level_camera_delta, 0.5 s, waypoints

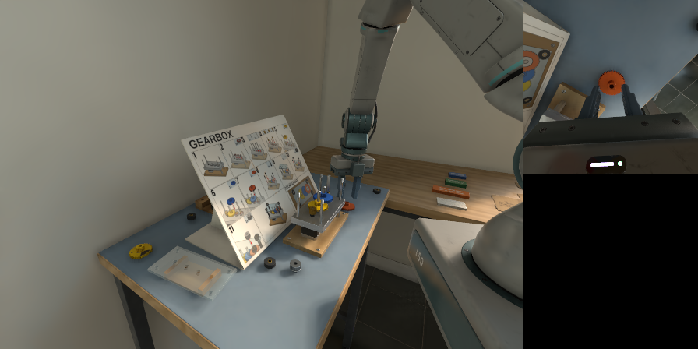R 258 336 667, -1 100 0, 100 1 9, 34. Base. Camera 1231, -1 37 93, 100 1 0

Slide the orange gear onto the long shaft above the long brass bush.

R502522500
